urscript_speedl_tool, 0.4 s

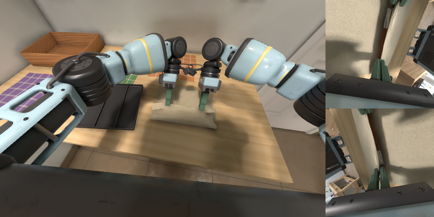R 160 385 277, -10 82 -56, 15 57 81, 6. L 23 390 304, -9 81 -58, -15 -58 -80, 2. Base. Head 5 55. Camera 429, 0 82 57, 100 0 0

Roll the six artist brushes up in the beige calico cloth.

speedl(in_tool([-0.001, 0.018, 0.019, -0.16, 0.00, -0.01]), a=5) # right
rq_move(245) # right
speedl(in_tool([0.001, -0.017, 0.019, 0.20, -0.03, 0.00]), a=5) # left
rq_move(255) # left
set_base([0.000, 0.000, 0.000])
set_head([0.00, 0.00])
